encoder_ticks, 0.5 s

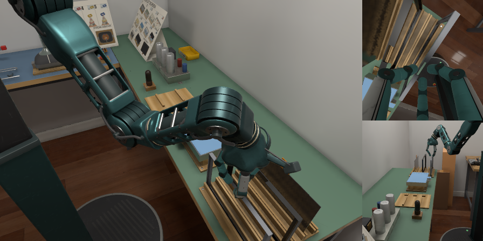R joints 82 37 93 35 -104 136, 208 -478 177, 0 0 -100, -93 37 0, 22, tips 0 -20 152, 17 10 152, -17 10 152. Torso joints 674. Base. Camera -116 -620 643, 54 54 -64, 70 -71 -1
2982,2465,3106,2449,863,3598,22,0,-20,152,17,10,152,-17,10,152,674,0,0,2048

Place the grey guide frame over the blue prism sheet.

2987,2439,3097,2453,892,3571,23,0,-20,152,17,9,152,-17,10,152,674,0,0,2048
